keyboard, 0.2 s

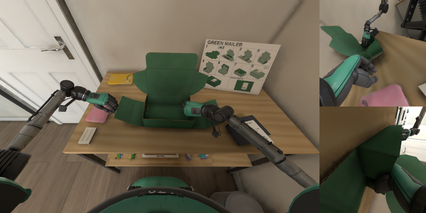R 167 490 389, 9 61 79, -99 14 0, 0, tips 15 40 123, 20 53 126, 5 51 124, -12 48 120, -28 49 109. L -263 477 354, 34 94 -1, -94 34 4, 10, tips 15 -34 125, 21 -59 125, 4 -59 125, -13 -60 122, -28 -62 109. Base. Head 1 45. Camera 518, 0 77 63, 100 0 0

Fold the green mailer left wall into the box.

-
